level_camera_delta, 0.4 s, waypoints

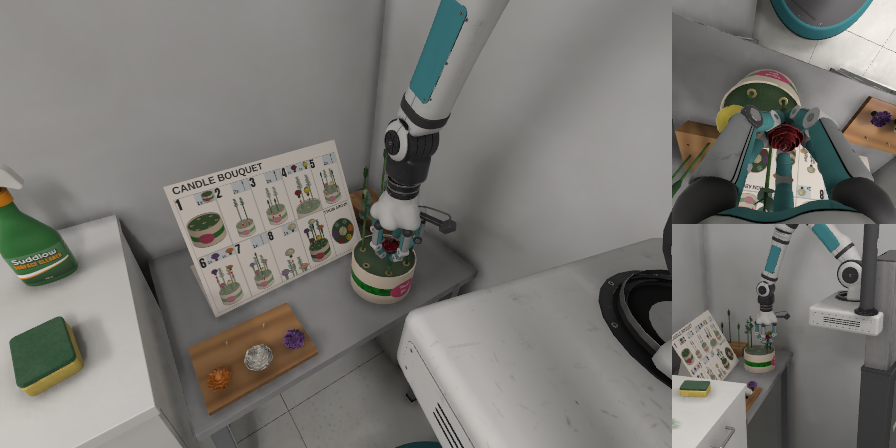R 128 476 510, 0 100 0, -100 0 5, 9, tips 0 -12 146, 12 -4 147, 8 11 146, -8 10 147, -12 -4 146. Camera 628, 1 62 78, 100 -2 0

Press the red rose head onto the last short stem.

R501510500500500500491t500509495i481507487m491488491r512484488l519506487
